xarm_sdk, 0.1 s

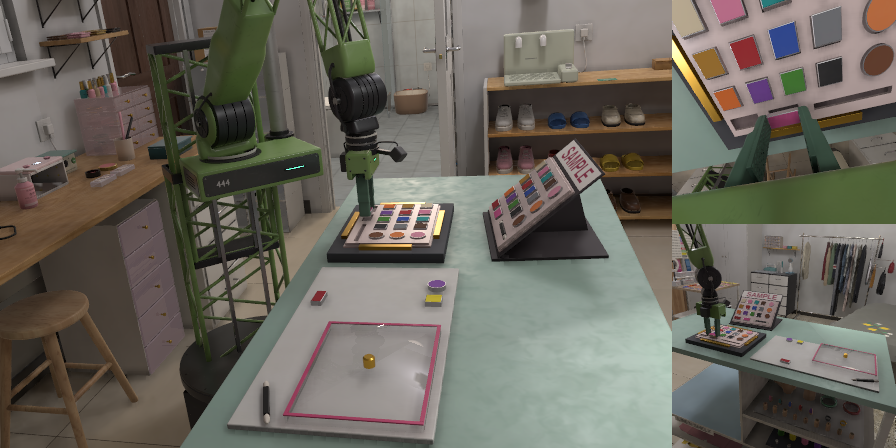R 659 108 41, 0 0 -100, 78 -63 0, 37. Base. Camera 1817 -479 495, -86 38 -34, 43 90 -10
arm.set_servo_cartesian([659.2, 108.0, 40.9, -180.0, -0.1, 51.1])
arm.set_gripper_position(299)
base.move(0.0, 0.0, 0.0)

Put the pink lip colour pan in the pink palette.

arm.set_servo_cartesian([660.0, 107.3, 33.8, -180.0, -0.1, 51.2])
arm.set_gripper_position(0)
base.move(0.1, 0.0, 0.0)
